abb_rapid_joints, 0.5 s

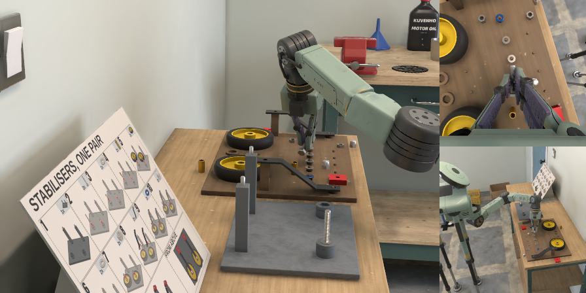R joints -38 94 72 99 66 91 47, 683 -187 76, -14 -37 -92, -92 39 -1, 8. Torso joints 580. Base. Camera 859 1385 551, 2 -95 -30, -100 -2 0
MoveAbsJ [-37.8,93.7,72.0,99.0,66.1,91.1,47.3], vmax, fine, tool0;
g_MoveTo 8.5;
Set_torso [580.0];
Set_base [0.0,0.0,0.0];

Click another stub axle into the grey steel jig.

MoveAbsJ [-72.6,72.6,65.8,116.5,64.0,74.1,34.8], vmax, fine, tool0;
g_MoveTo 0.0;
